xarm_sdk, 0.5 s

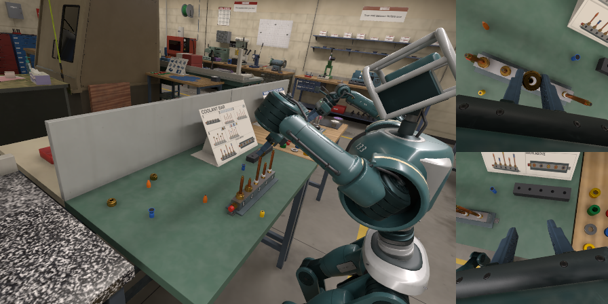R 400 -405 264, 58 21 -79, 35 -94 1, 50. L 453 -4 201, 50 9 -86, 17 -99 0, 29. Base. Camera 118 833 586, 46 -78 -42, -83 -54 10
right.set_servo_cartesian([400.3, -404.6, 264.4, 179.1, -38.1, 21.0])
right.set_gripper_position(387)
left.set_servo_cartesian([452.8, -4.2, 200.8, -179.8, -30.4, 9.4])
left.set_gripper_position(224)
base.move(0.0, 0.0, 0.0)

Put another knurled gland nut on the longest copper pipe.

right.set_servo_cartesian([400.2, -404.4, 264.3, 179.1, -38.1, 21.1])
left.set_servo_cartesian([453.2, -4.1, 175.5, -179.8, -30.4, 9.4])
left.set_gripper_position(2)
base.move(0.1, 0.0, 0.0)
